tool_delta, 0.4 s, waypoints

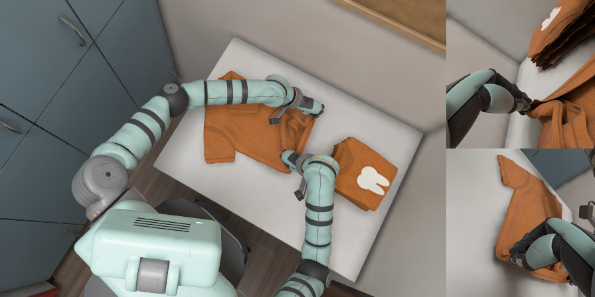R 206 1096 209, 17 98 -6, -66 16 73, 0, tips 11 33 104, 18 40 105, 3 39 105. L 290 1094 374, 34 94 5, -93 32 19, 0, tips 13 -38 105, 19 -43 106, 4 -36 103. Base. Camera 1146, 0 97 23, 100 0 0

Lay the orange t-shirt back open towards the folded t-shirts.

R496482525509497500500t506532482i496478487m502489493 L511483528506501498501t504466480i496525486m500508495 B500500500
